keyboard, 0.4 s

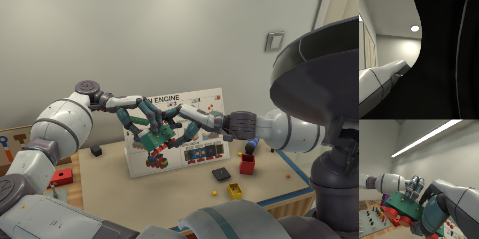R -38 565 749, -77 64 -4, -57 -65 50, 39, tips 22 17 154, 21 98 155, 9 55 92. L -85 538 720, 59 65 -47, -76 65 -6, 25, tips 22 -34 153, 33 -80 154, 9 -80 155. Base. Camera 822, 1 56 83, 100 -2 0

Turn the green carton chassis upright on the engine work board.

R> x7 thumb 0 1 -1 index 1 -4 -1 L> x15 middle 0 1 -1
